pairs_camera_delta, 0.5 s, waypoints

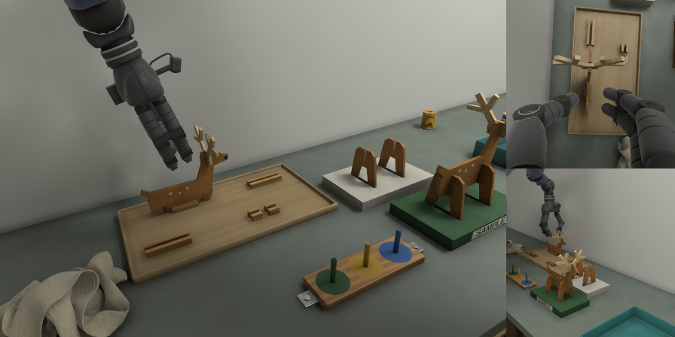R -153 -34 637, 31 80 51, 43 36 -83, 40, tips 0 -32 176, 15 31 178, -15 31 178. Base. Camera 392, -7 -89 -46

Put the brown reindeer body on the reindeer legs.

position x=+1 y=+18 z=+8 rotation rx=-0.2 ry=+0.0 rz=+0.4 grip=-14 thumb thumb_x=+0 thumb_y=+6 thumb_z=+0 index index_x=+0 index_y=-5 index_z=+0 middle middle_x=+0 middle_y=-5 middle_z=+0 | base forward=+0 left=+0 turn_left=+0.0
